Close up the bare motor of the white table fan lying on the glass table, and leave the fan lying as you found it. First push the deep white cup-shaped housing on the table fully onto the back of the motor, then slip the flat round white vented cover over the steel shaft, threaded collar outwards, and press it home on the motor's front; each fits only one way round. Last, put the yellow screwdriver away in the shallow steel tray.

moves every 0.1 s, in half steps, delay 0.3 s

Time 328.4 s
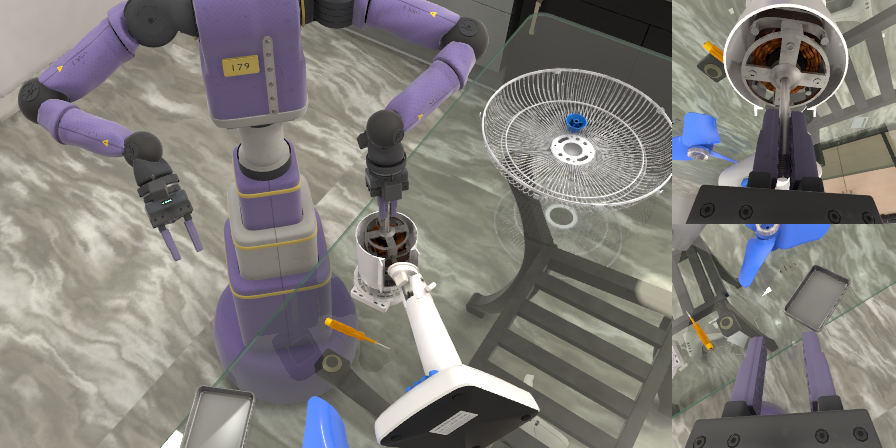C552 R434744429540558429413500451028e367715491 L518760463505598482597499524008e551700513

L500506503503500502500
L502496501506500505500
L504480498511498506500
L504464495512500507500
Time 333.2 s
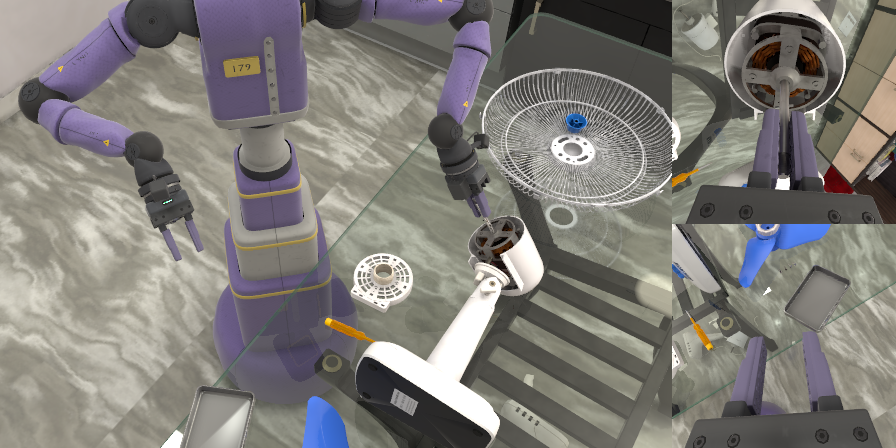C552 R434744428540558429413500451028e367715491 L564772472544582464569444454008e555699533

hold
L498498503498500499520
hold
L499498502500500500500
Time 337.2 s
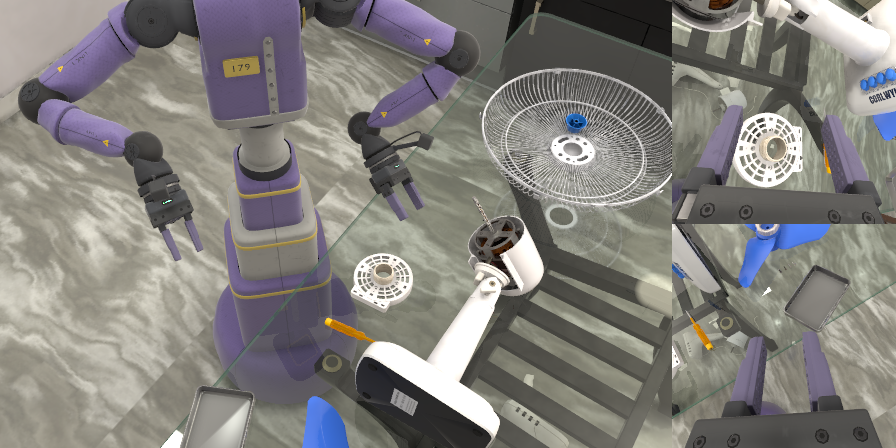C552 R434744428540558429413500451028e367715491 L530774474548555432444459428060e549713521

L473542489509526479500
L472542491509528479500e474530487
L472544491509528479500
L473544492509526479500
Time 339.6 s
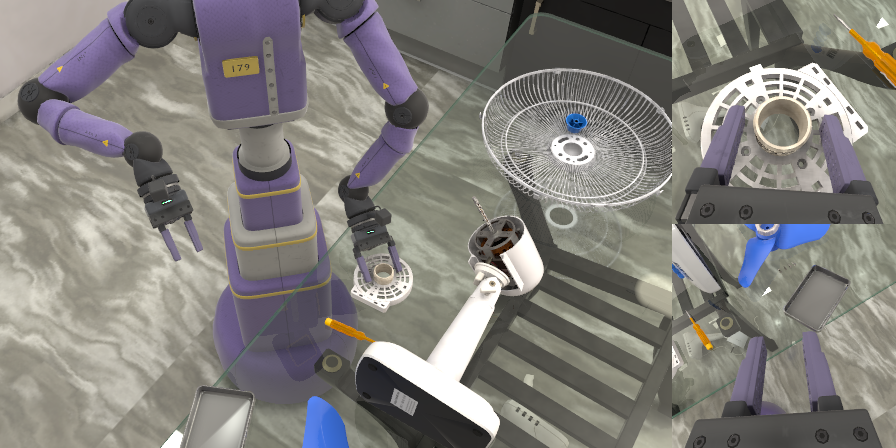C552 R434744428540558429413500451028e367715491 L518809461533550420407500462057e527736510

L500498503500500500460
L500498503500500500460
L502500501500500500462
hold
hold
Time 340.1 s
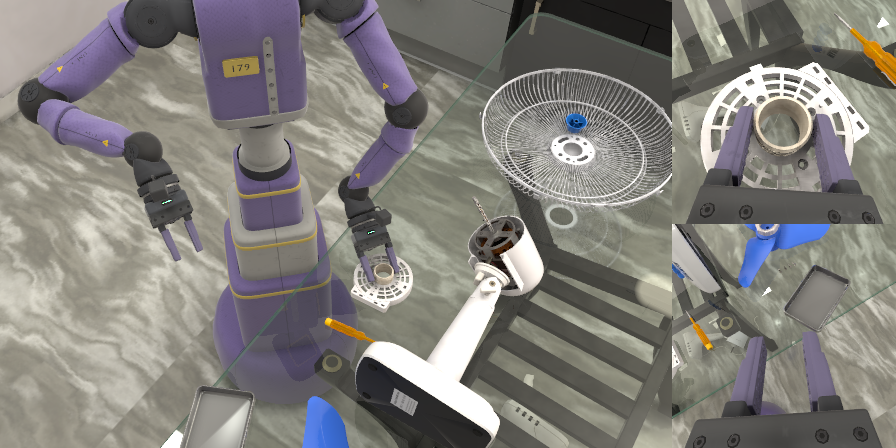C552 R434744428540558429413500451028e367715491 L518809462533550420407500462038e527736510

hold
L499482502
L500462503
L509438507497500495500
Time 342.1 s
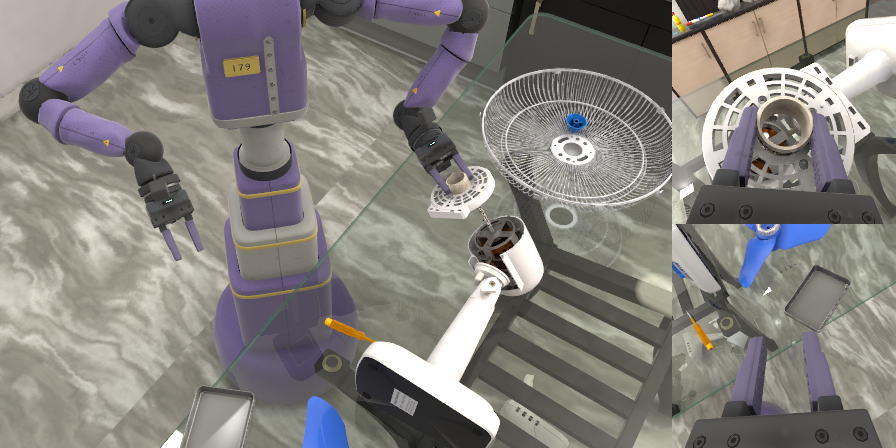C552 R434744429540558429413500451028e367715491 L551754475544509411415536461038e554703537

hold
hold
L502504501
L507510498498498499500
L514520496
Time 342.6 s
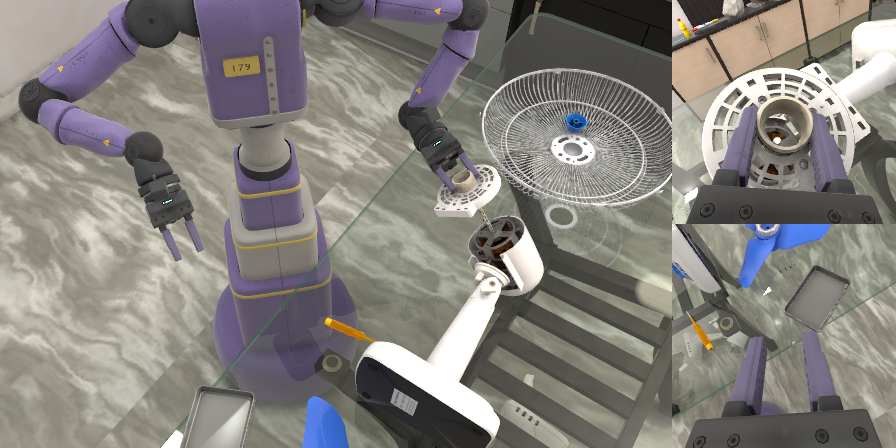C552 R434744428540558429413500451028e367715491 L554753476545507411416538461038e554702538

L518530494
L522536492
L523538490
L523538490
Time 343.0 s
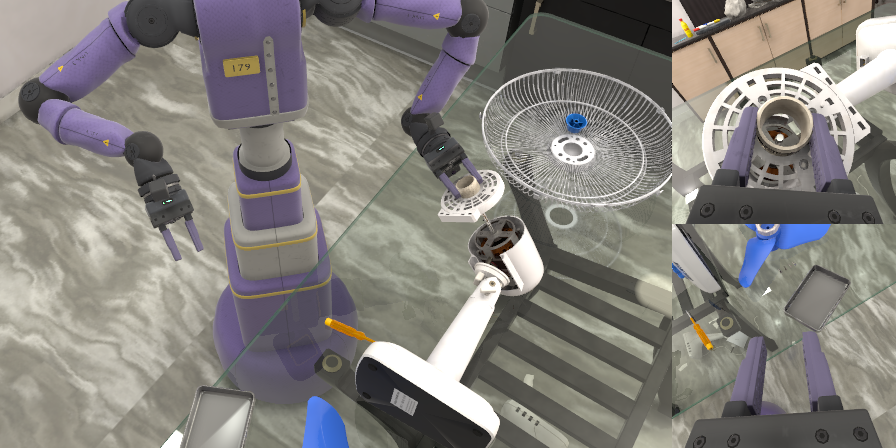C552 R434744429540558429413500451028e367715491 L556756475546506411417538460038e554704536

L522540492
L523540490500498500500
L522538492e484530469
L515528494
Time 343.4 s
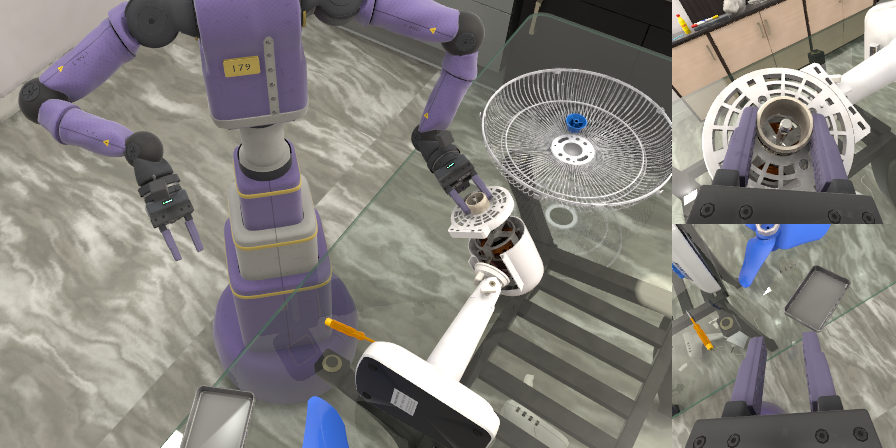C552 R434744428540558429413500451028e367715491 L562766472545506411417538460038e552710531

L509516495500500500500
L504508498
hold
hold
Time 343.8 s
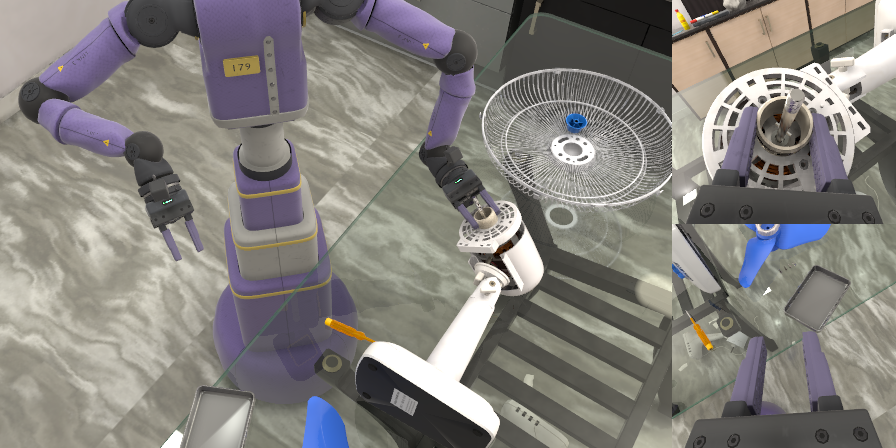C552 R434744428540558429413500451028e367715491 L566773470546505411417538459038e549716525

hold
L500500500
L503504500502500501500
L503506500504498501500
L500504500
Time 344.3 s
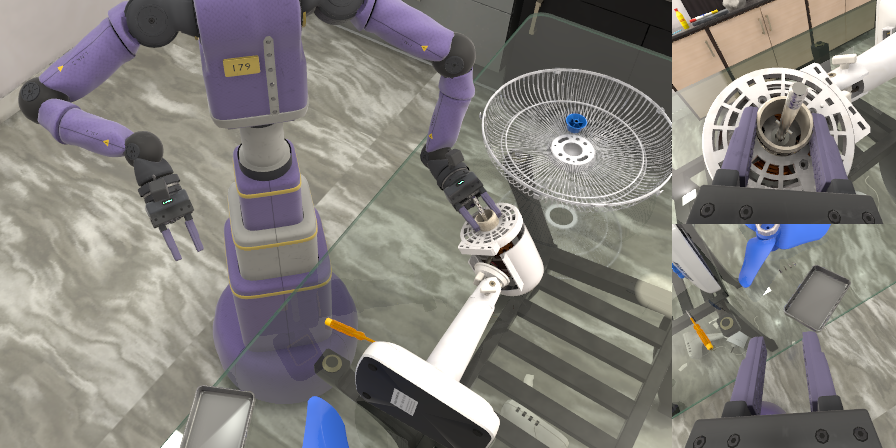C552 R434744429540558429413500451028e367715491 L567774469546506411417537459038e548717525

L500502500
L499500502
hold
hold
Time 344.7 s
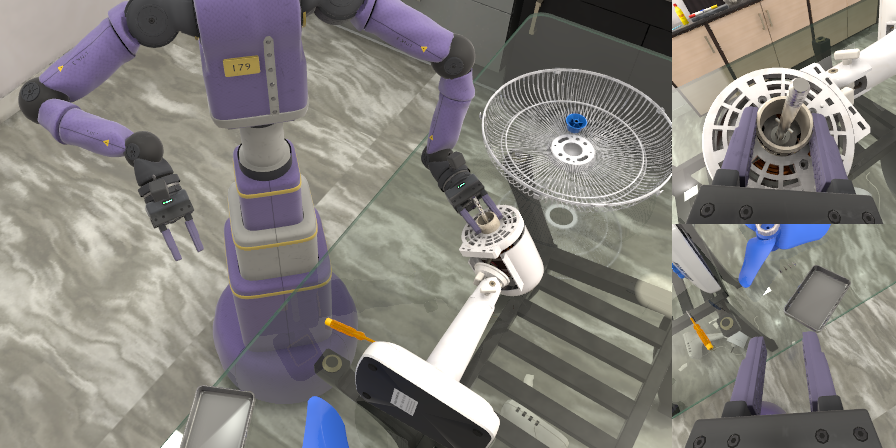C552 R434744428540558429413500451028e367715491 L568776469547508412417538459038e548718524

L499498502
L502502501
L503506500
L503506500
L503506500
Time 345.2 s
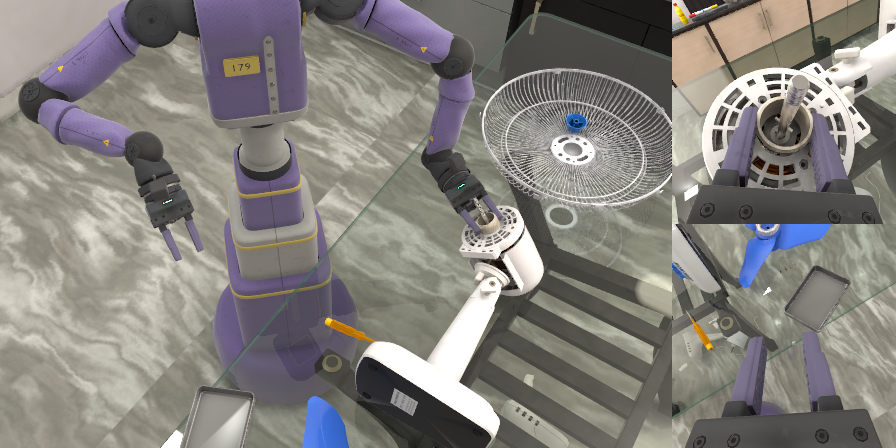C552 R434744428540558429413500451028e367715491 L568776469547508412417538459038e548718524

L503506500
L503506500
L504508498
L504508498
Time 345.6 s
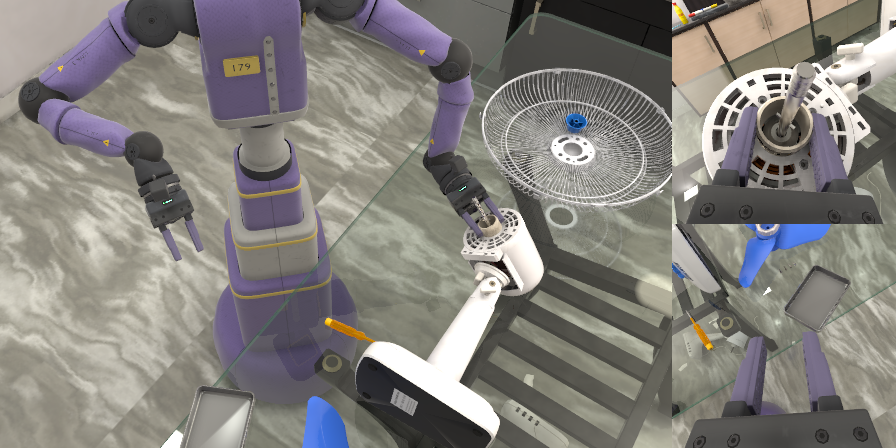C552 R434744428540558429413500451028e367715491 L569777469547507412417538459038e547720523

L504508498
L504510498
hold
hold
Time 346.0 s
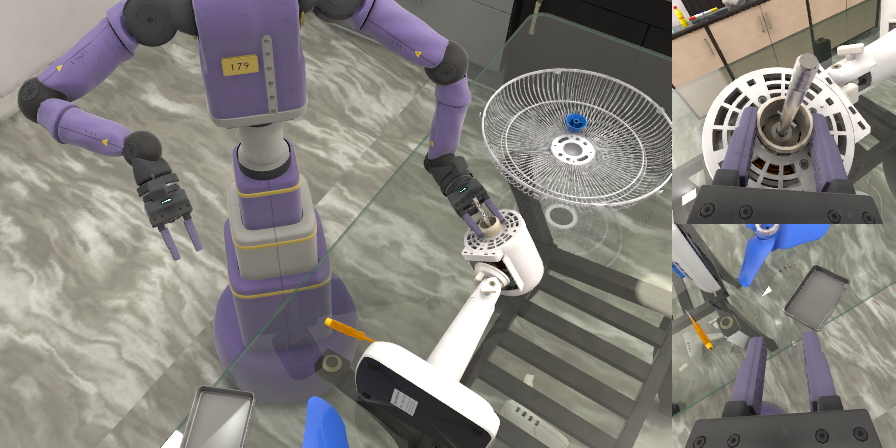C552 R434744429540558429413500451028e367715491 L569778468546506411417538459038e546721523

hold
L503504500502500501500
L501504498504498501500
L500502500
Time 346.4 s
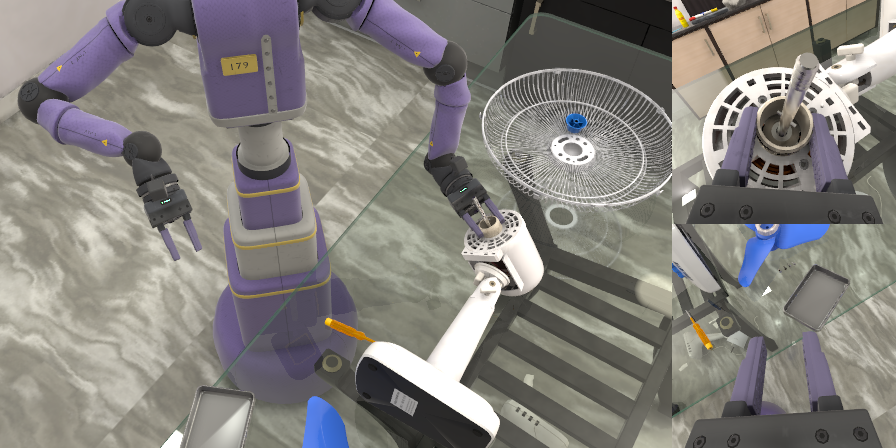C552 R433744429540558429413500451028e367715491 L569778468546505411417538459038e546721523

hold
hold
L499500502
hold
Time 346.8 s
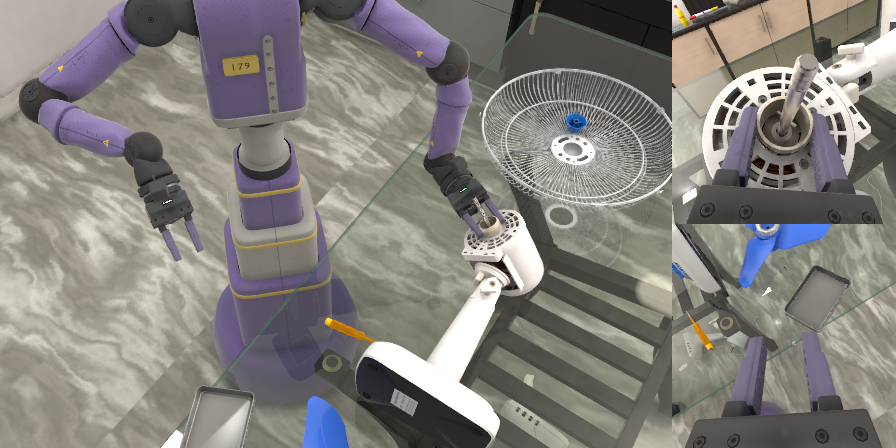C552 R434744428540558429413500451028e367715491 L569778468546506412417538459038e546721523

L497498500
hold
hold
hold
L496496502
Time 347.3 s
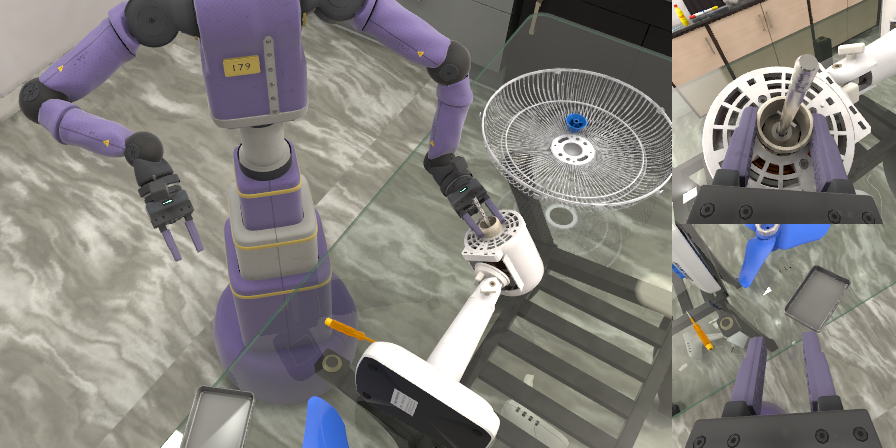C552 R434744428540558429413500451028e367715491 L569778468547506412417538459038e546720523

hold
hold
hold
hold
hold
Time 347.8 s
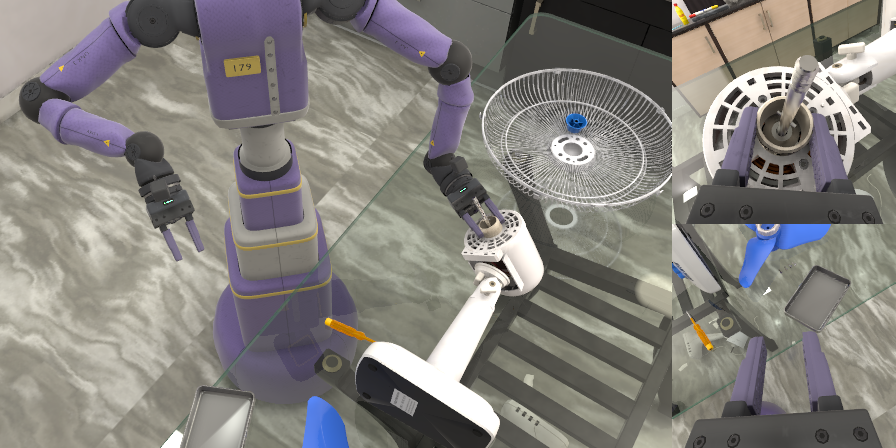C552 R434744428540558429413500451028e367715491 L569778468547507412417538459038e547720523

hold
L499498502502500501518
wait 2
L499500502
L498500503
L491498518
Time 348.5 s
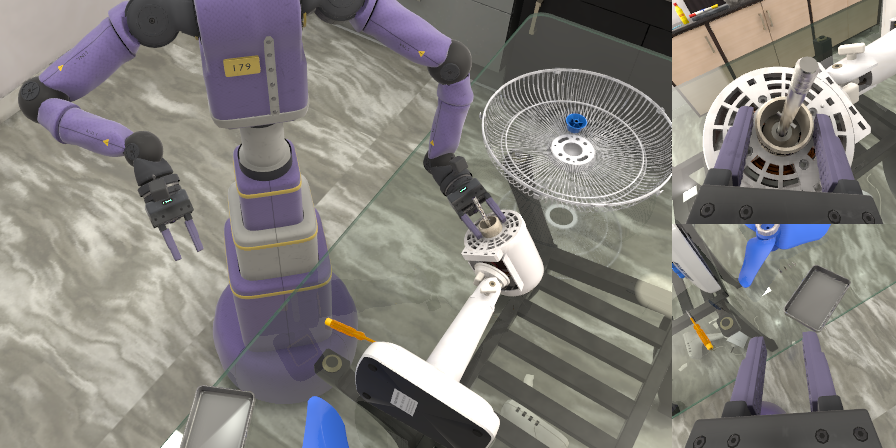C552 R434744429540558429413500451028e367714492 L569778468547507412417537459052e547720523

L480494538
L465492557502502501500
L452494567503502502500
L440492547507504511500
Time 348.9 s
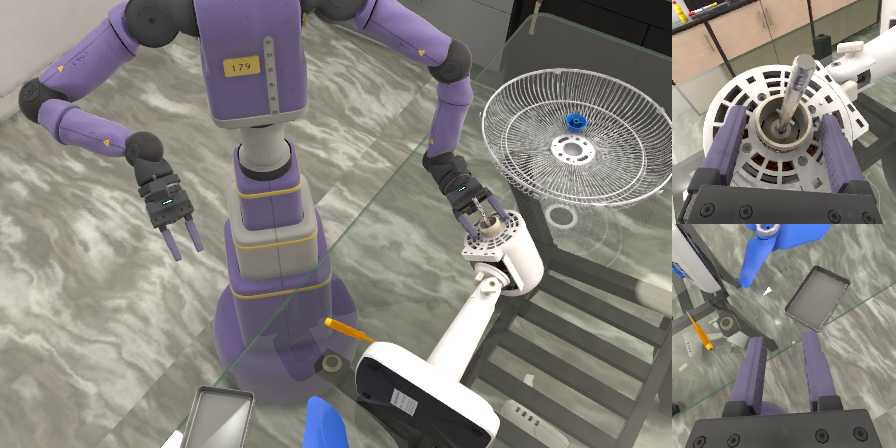C552 R434744428540558429413500451028e367715491 L569778469547508412417537459056e547720524

L432490518514506518500
L427488496519508525500
L423488485521508529500
L423484478519508528500
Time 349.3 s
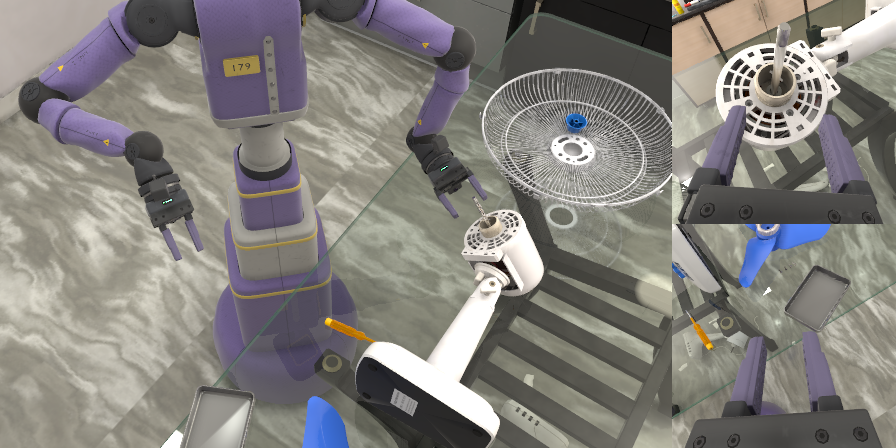C552 R434744429540558429413500451028e367715491 L560777481546511412415536461056e549716530

L428476471519510525500
L444458458515508522500
L458440444512506520500
L466430437512506517500
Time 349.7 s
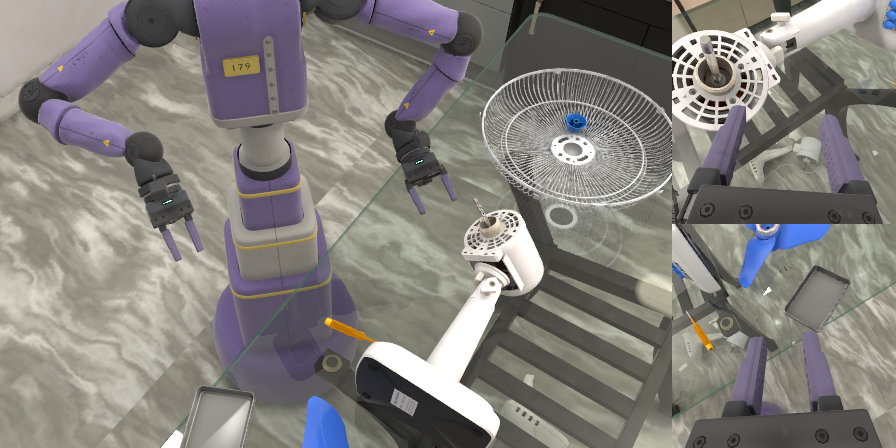C552 R434744428540558429413500451028e367715491 L542774479536534413407522470056e552710532

L467426436512506517500
L468428437510506516500
L471430439509506515500
L478446454507504513500
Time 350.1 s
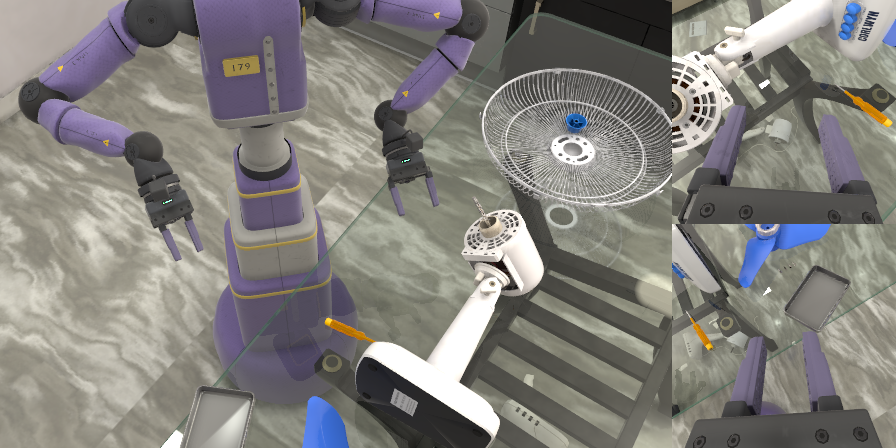C552 R434744428540558429413500451028e367715491 L533764469527547416404512476056e554703533

L482464471505504509500
L491482488
hold
hold
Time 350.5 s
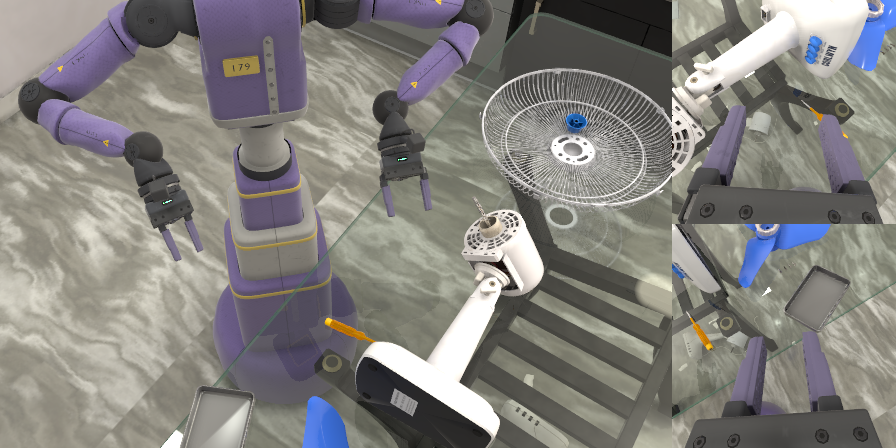C552 R434744428540558429413500451028e367715491 L526748454516557420402501481056e554699529

hold
hold
hold
L499500502
